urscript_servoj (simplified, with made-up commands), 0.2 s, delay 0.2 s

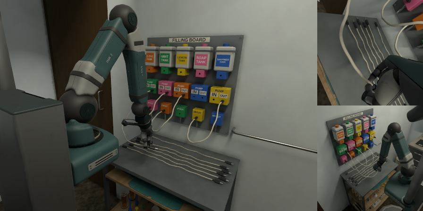R joints 6 29 144 -15 -27, 392 -35 128, -21 -26 -94, 92 28 -28, 0, tips 17 35 106, 19 51 108, 7 45 63. Torso joints 803. Base. Camera -251 -489 591, 82 50 -28, 53 -85 3
servoj([0.0979, 0.4983, 2.5126, -0.2643, -0.4788])
rq_move(255)
set_thumb([0.017, 0.035, 0.106])
set_index([0.019, 0.051, 0.108])
set_middle([0.007, 0.045, 0.063])
set_torso([0.803])
set_base([0.000, 0.000, 0.0000])

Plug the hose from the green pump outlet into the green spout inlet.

servoj([0.0676, 0.3009, 2.5015, -0.0435, -0.7632])
set_thumb([0.019, 0.041, 0.103])
set_index([0.021, 0.042, 0.103])
set_base([0.000, 0.000, -0.0001])
